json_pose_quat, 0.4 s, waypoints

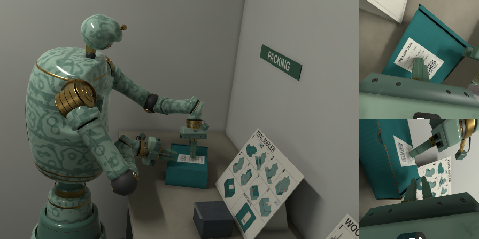R 419 19 123, 96 19 -20, 21 1 98, 14. L 502 97 99, 6 -23 -97, -96 -29 1, 0. Base. Camera 359 -1589 869, 4 94 -34, 100 -1 10
{"right": {"position": [0.419, 0.019, 0.123], "rotation": [0.395, 0.501, 0.592, 0.492], "gripper": 0.014}, "left": {"position": [0.502, 0.097, 0.099], "rotation": [0.075, 0.797, -0.591, 0.096], "gripper": 0.000}, "base": [0.000, 0.000, 0.000]}

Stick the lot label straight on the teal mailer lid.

{"right": {"position": [0.432, -0.049, 0.143], "rotation": [0.374, 0.476, 0.613, 0.508]}, "left": {"position": [0.502, 0.097, 0.085]}}
